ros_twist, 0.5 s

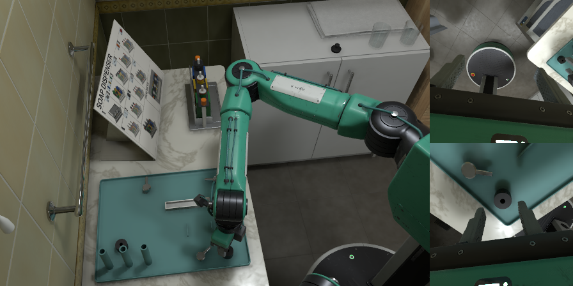R 490 -340 77, 1 0 -100, -87 -49 -1, 51. L 578 -17 360, 0 0 -100, 0 -100 0, 110. Base. Camera 793 47 1175, -34 -50 -79, -83 56 0

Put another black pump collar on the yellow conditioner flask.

right_twist: {linear: {x: -0.004, y: 0.002, z: -0.083}, angular: {x: 0.00, y: 0.00, z: 0.00}}
right_gripper: {position: 0.051}
left_twist: {linear: {x: 0.000, y: 0.000, z: 0.000}, angular: {x: 0.00, y: 0.00, z: 0.00}}
left_gripper: {position: 0.110}
cmd_vel: {linear: {x: 0.000, y: 0.000}, angular: {z: 0.000}}
